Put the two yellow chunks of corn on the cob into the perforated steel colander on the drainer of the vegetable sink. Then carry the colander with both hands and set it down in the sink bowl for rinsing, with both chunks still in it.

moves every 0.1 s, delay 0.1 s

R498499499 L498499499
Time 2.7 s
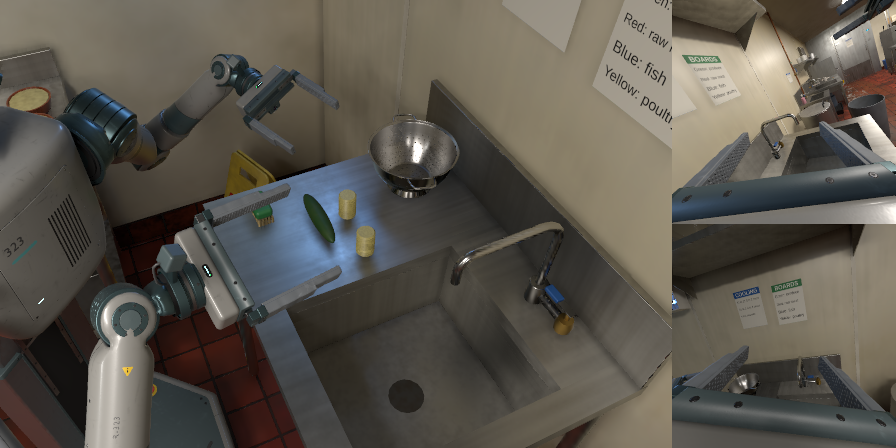C547 R491654390581507558552535422128e423706290 L487697500574507434435531431128e375750544

L499499499
L500499500501499499500
L502499501
L504498503503498497500
L507498505504497496500
L510498507505495495500e503498503
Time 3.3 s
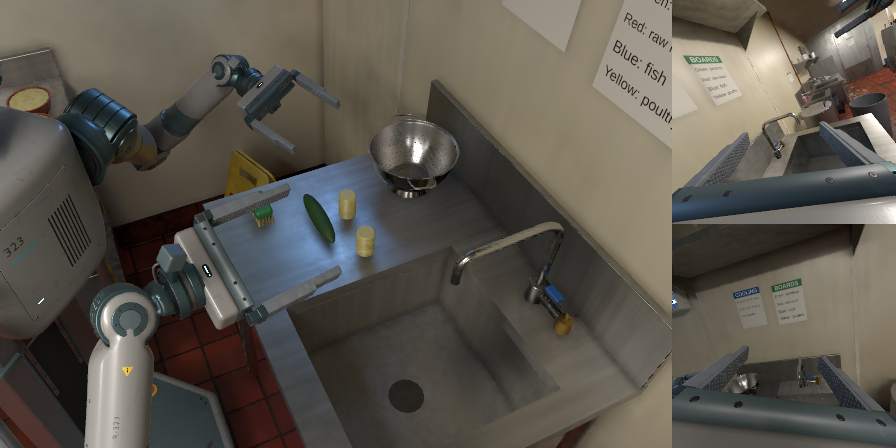C547 R491654390581507558552535422128e423706290 L488697500575507434436533430128e375750544

L513498508506494494500e503497503
L516497510508493493500e504497504
L517496511510492491500e506497503
L519495513511491490500e506498503
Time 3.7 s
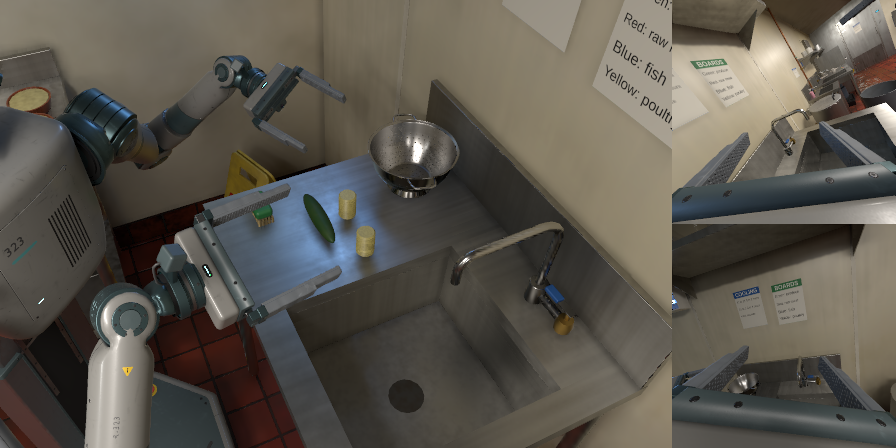C547 R491654390581507558552535422128e423706290 L493696503580506440443542429128e376749545

L520494514512490489500e506498503
L521492515514489488500e507497504
L522490516515489487500e508497504
L522487516517488485500e509497504
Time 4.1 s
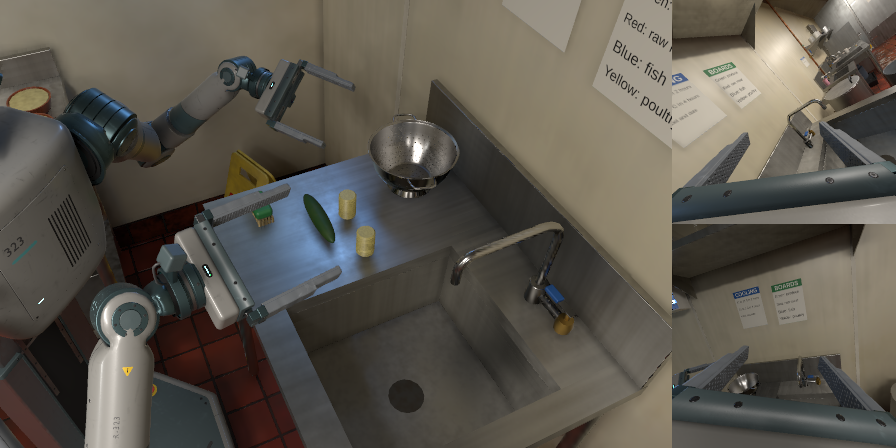C547 R491654390581507558552535422128e423706290 L502695509587503452460561432128e379748547

L521485517519488484500e509497504
L520483516521488483500e509497504
L518480515522488482500e510496505
L516477513524487480500e510496505
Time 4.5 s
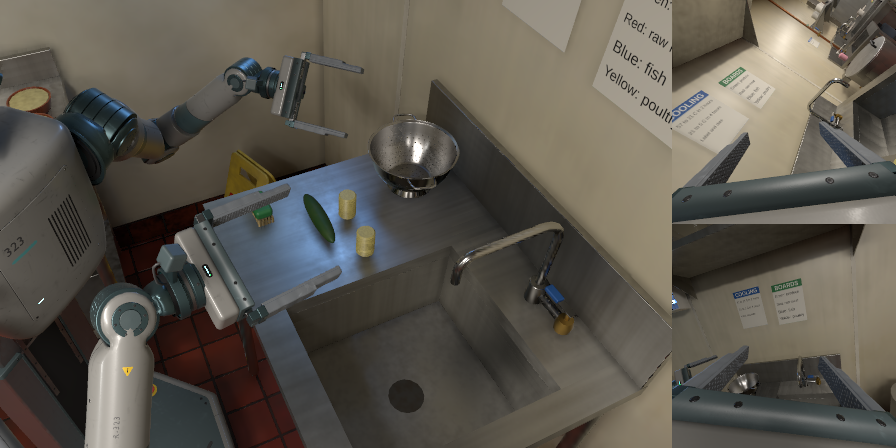C547 R491654390581507558552535422128e423706290 L509690514593497463479579442128e381747548

L514473510526487479500e511496505
L511471506527487478500e512496504
L509469503529488478500e512496504
L505468500530488477500e512496503
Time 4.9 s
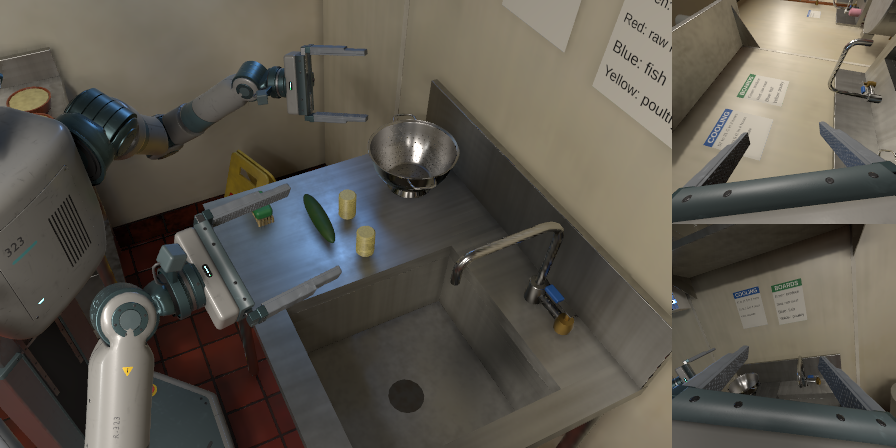C547 R491654390581507558552535422128e423706290 L515682518595483474508594468128e384745550

L502467496532487477500e512496504
L498468492533487476500e511496504
L495469488534487476500e510496504
L492471485534488476500e509495503
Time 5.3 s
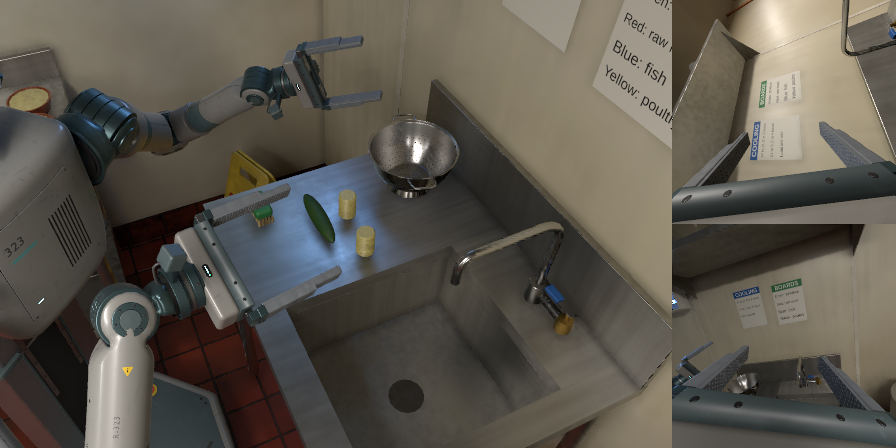C547 R491654390581507558552535422128e423706290 L516671517592466478536593508128e388743552

L490473480535488476500e509495504
L488477475536488476500
L486481469538488476500
L485486464539489476500
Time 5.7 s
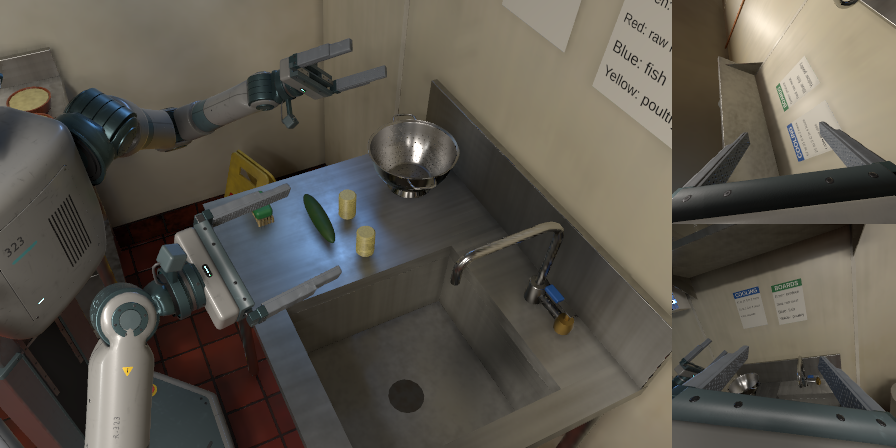C547 R491654390581507558552535422128e423706290 L514662511583451474556567550128e391742553

L485491459539490476500
L485498456540491476500
L485505454540492476500e509494504
L485512452541493476500e509494503
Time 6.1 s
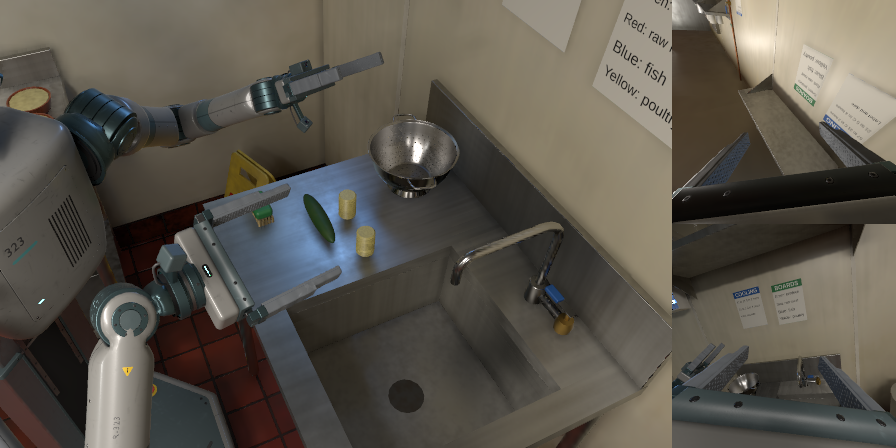C547 R491654390581507558552535422128e423706290 L509659498572444458559518578128e393740554

L486520451541494477500e509495502
L487528451542494477500e509494504
L489534454541495478500e508493505
L491540458541495478500e508493505
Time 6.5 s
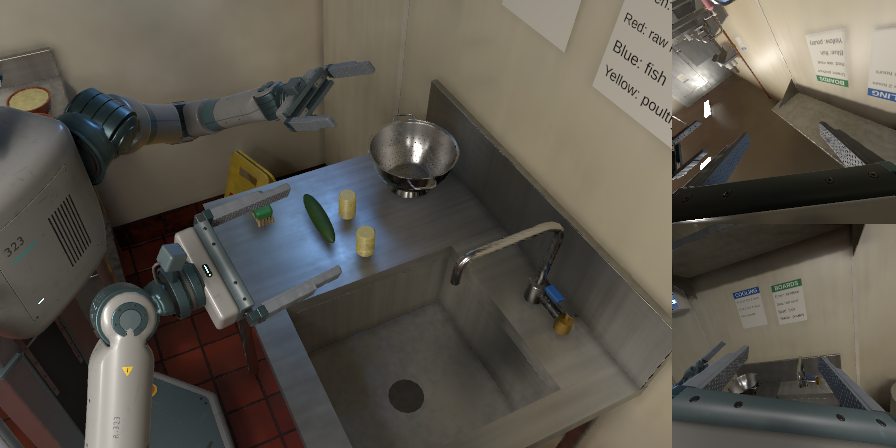C547 R491654390581507558552535422128e423706290 L505665482561451438550463578128e396738555

L494545462541496479500e509492505
L496550467541497480500e508493504
L498553472540498481500e509492504
L500555479539498482500e508492504
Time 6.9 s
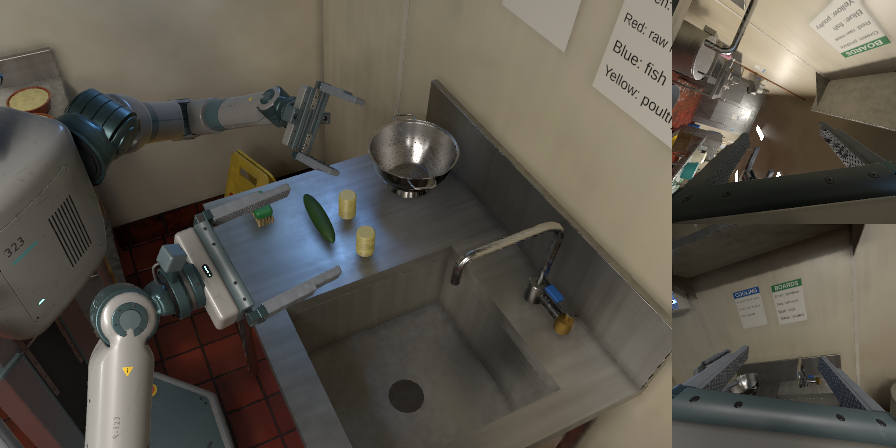C547 R491654390581507558552535422128e423706290 L503680468555471421530419551128e398736557

L502556484539498483500e508492505
L504556491538499484500e508492505
L506555496537499485500e508491505
L507554502535499487500e507492504
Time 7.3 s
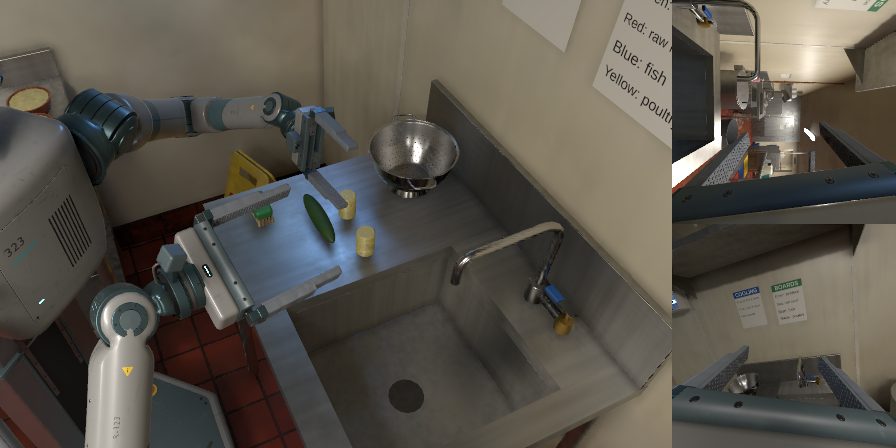C547 R491654390581507558552535422128e423706290 L504700462553499415510401508128e400735558

L508551506534499488500e507492504
L508548510532500489500e507493503
L509544514531500490500e507493504
L509541517529500490500e507494503
